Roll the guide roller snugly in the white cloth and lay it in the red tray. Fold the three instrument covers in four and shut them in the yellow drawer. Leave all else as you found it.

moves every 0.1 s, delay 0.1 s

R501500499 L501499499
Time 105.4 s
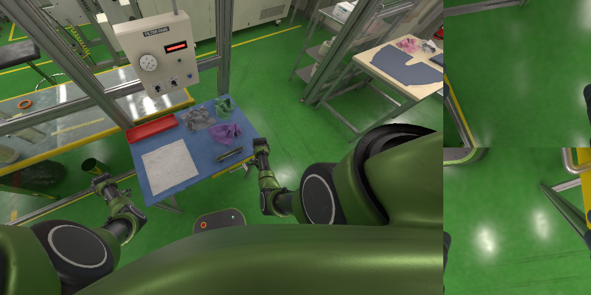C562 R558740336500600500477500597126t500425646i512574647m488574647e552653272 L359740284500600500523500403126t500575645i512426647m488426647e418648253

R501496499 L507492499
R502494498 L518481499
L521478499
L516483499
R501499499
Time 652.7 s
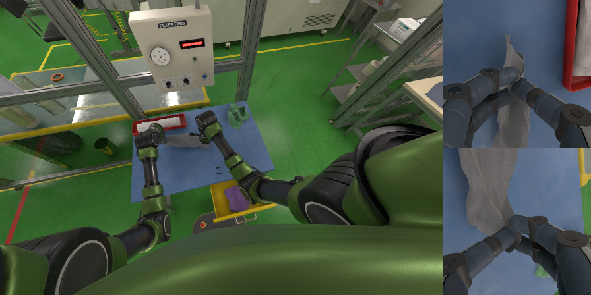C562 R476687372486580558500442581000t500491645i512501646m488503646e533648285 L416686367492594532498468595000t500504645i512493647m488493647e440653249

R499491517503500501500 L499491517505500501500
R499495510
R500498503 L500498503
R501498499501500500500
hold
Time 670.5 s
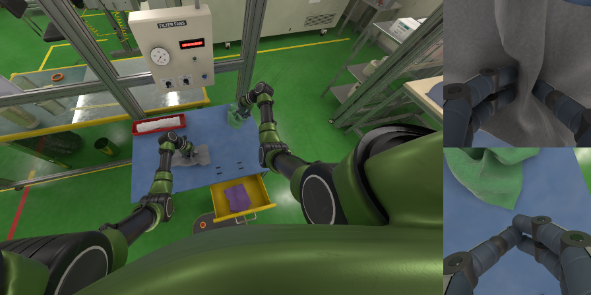C562 R534688408498600508598503481000t500496645i512504646m488506646e552636313 L450722352500600501599500512012t500522645i512492647m488494647e441648265

L500502498m500505500
Lt500495499i500504499m500503499
Lt500485494i500512495m500510494
Lt500476489i500519491m500517490
L500502498t500474488i500519490m500518489
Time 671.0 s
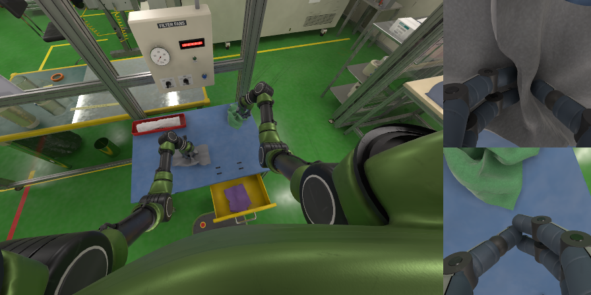C562 R534688408498600508598503481000t500496645i512504646m488506646e552636313 L450722352500600500599500512002t500517644i512496645m488499645e441648265

L500502499t500480490i500515492
Lt500480491m500516492
hold
L500502498
hold
L500503498
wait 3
L500502499
hold
hold
L500503498
hold
L500502498
hold
hold
L500503498
hold
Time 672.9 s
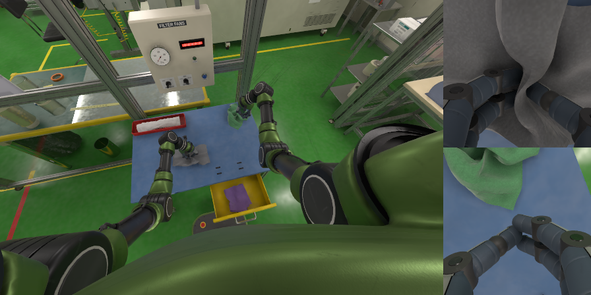C562 R534688408498600508598503481000t500496645i512504646m488506646e552636313 L450722352500600500599500512000t500515643i512498644m488500644e441648265

hold
L500502498
hold
hold
L500503498
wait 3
L500502499
hold
hold
L500491499
L500482498
L500474498m500516491
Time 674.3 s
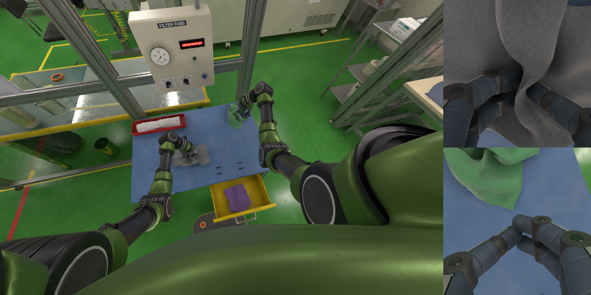C562 R534688408498600508598503481000t500496645i512504646m488506646e552636313 L450721352500600500599500512000t500515643i512498644m488500645e441648265

L500470498499499500500
L500469498
L500469499
L500469499
L501469499500499500500
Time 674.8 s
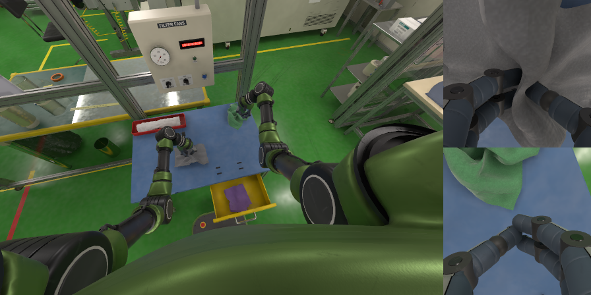C562 R534688408498600508598503481000t500496645i512504646m488506646e552637313 L450709351500600499599500513000t500515643i512498644m488499645e441649263

L501469498
L502470497500498500500
L502470496500498500500
L502470495500498500500
L502470495500498500500
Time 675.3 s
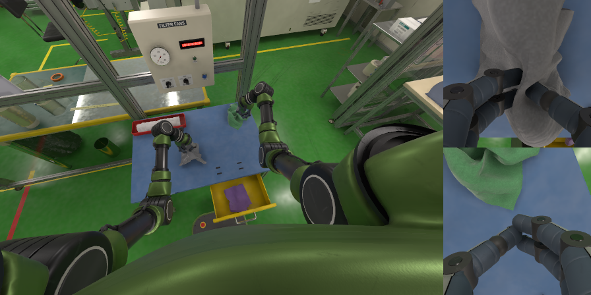C562 R534688408498600508598503481000t500496645i512504646m488506646e552636313 L450696351500600500599500515000t500515643i512498644m488499645e441649262

L503470495500498500500
L503470495500497500500
L503471495
L502479496
hold
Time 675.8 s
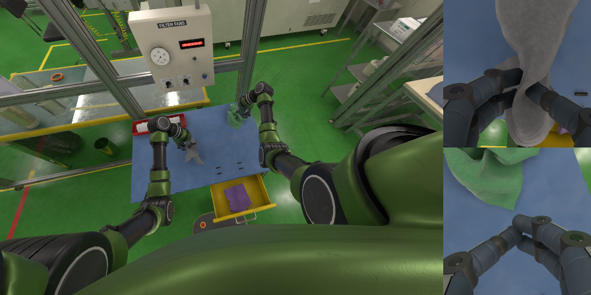C562 R534688408498600508598503481000t500496645i512504646m488506646e552636313 L452684349500600500598500518000t500515643i512498644m488499645e441649262

L500496499
hold
hold
hold
hold
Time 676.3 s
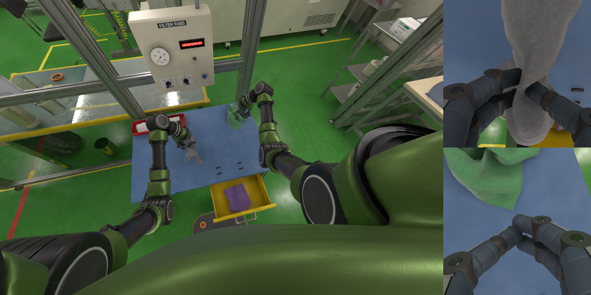C562 R534688408498600508598503481000t500496645i512504646m488506646e552636313 L452683349500600500598500518000t500515643i512498644m488499645e441649262

hold
hold
hold
hold
hold
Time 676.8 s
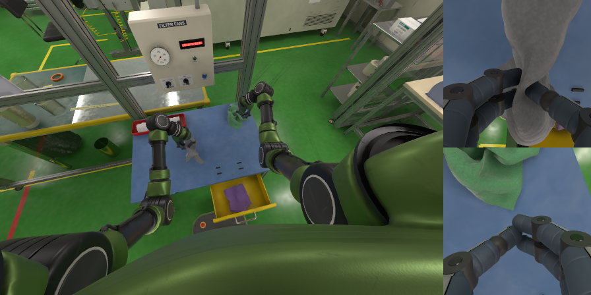C562 R534688408498600508598503481000t500496645i512504646m488506646e552636313 L452683349500600500598500518000t500515643i512498644m488499645e441649263

hold
hold
hold
hold
hold
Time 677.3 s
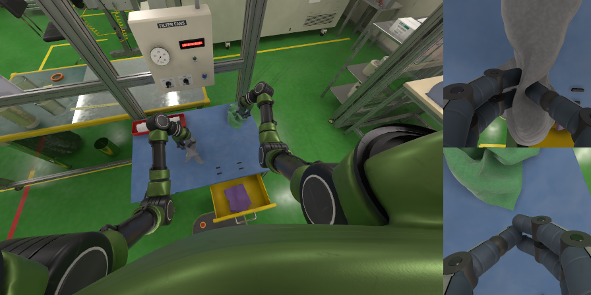C562 R534688408498600508598503481000t500496645i512504646m488506646e552636313 L452683349500600500598500518000t500515643i512498644m488499645e441649263

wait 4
L510499488500499497500
L520499477501498495500
L529499467501498494500
L531498464502498494500
L532498464502498494500
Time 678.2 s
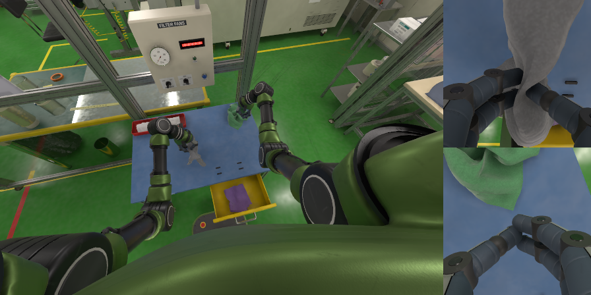C562 R534688408498600508598503481000t500496645i512504646m488506646e552636313 L458682342504600501598496520000t500515643i512498644m488499645e443652253

L532498465502498493500
L532499465501498493500
L532499465501498493500
L533500466501498493500
L534500467501498493500
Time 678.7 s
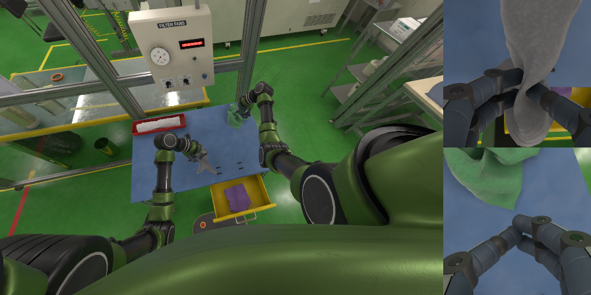C562 R534688408498600508598503481000t500496645i512504646m488506646e552636313 L472682328513599503596486523000t500515643i512498644m488499645e444654238

L535501470502499492500
L537501472502500491500
L538502474502500490500
L539502475502500490500
L539503476502500490500
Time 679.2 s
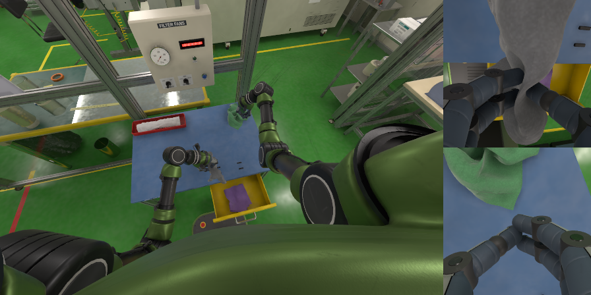C562 R534688408498600508598503481000t500496645i512504646m488506646e552636313 L489683316526596506594473523000t500515643i512498644m488499645e442654225

L539502476503500490500
L539502476503500490500
L540502476502500490500
L540504477502500490500
L540506478502500490500
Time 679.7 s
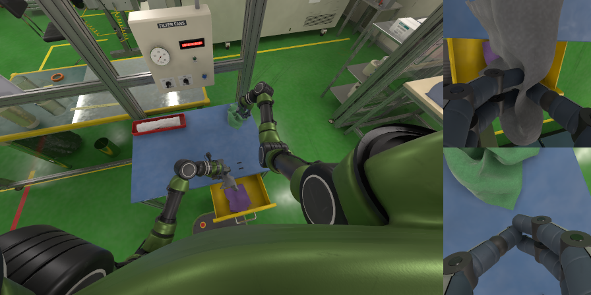C562 R534688408498600508598503481000t500496645i512504646m488506646e552636314 L505684307537592509590462522000t500515643i512498644m488499645e438653218

L539509480503500489500
L539512483503500488500
L538516486503500488500
L538520489503500487500
L538522491503500486500
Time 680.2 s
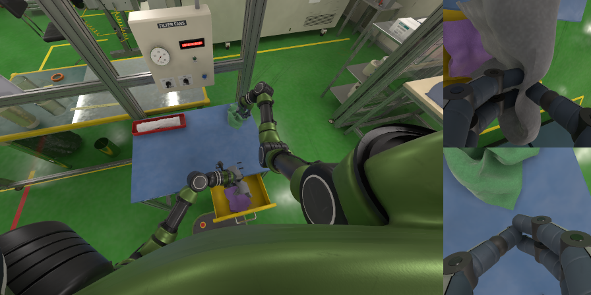C562 R534688408498600508598503481000t500496645i512504646m488506646e552636314 L522688300551585512583447520000t500515643i512498644m488499645e433652216

L538524492504500486500
L537525493504500486500
L536527494503500487500
L533530496503500488500
L529533498502500490500
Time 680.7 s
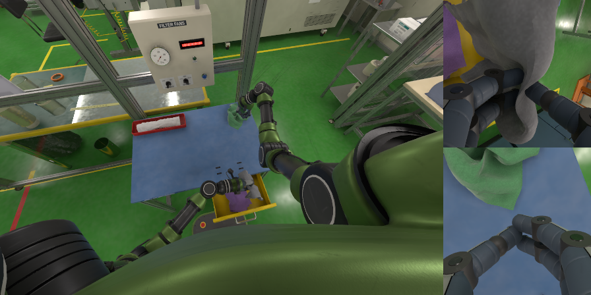C562 R534688408498600508598503481000t500496645i512504646m488506646e552636314 L538699298567573516571432517000t500515643i512498644m488499645e434653222

L525536500502499491500
L523538501502500492500
L521540501502500492500
L519538502502500493500
L512527502
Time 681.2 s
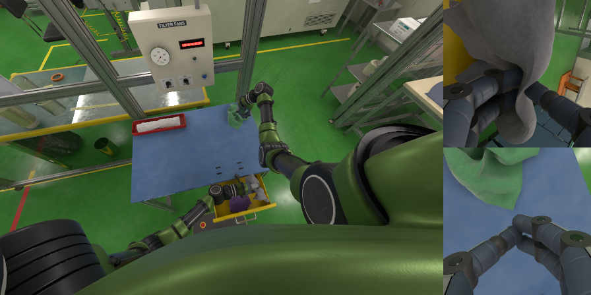C562 R534688408498600508598503481000t500496645i512504646m488506646e552636314 L549714298575564517562423515000t500515643i512498644m488499645e442654231

L506514501
hold
hold
hold
hold
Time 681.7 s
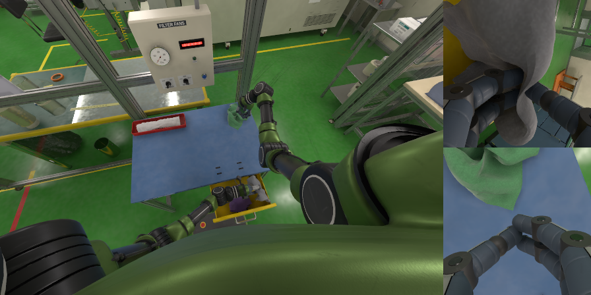C562 R534688408498600508598503481000t500496645i512504646m488506646e552636314 L551720298577562518560421515000t500515643i512498644m488499645e445654234

hold
hold
hold
hold
hold
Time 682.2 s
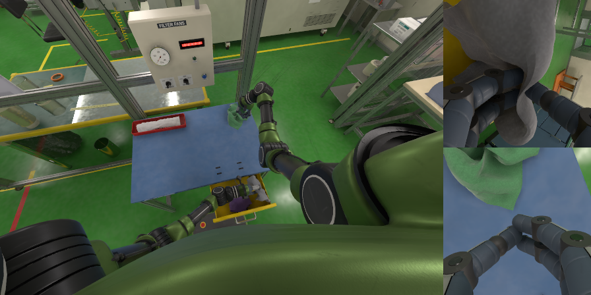C562 R534688408498600508598503481000t500496645i512504646m488506646e552636314 L551720298577562518560421515000t500515643i512498644m488499645e445654234

hold
hold
hold
hold
hold
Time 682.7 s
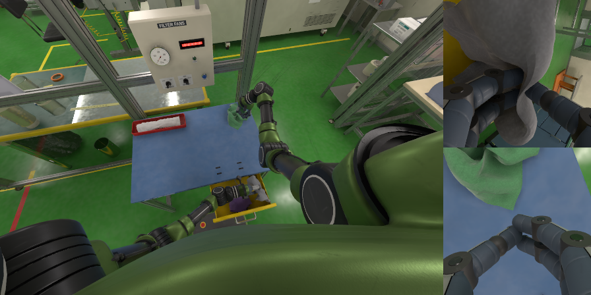C562 R534688408498600508598503481000t500496645i512504646m488506646e552636314 L551720298577562518560421515000t500515643i512498644m488499645e445654234

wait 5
L499507500
L498514500501500500500
L498520500
L497521499
L495521498
L492519498500500501500
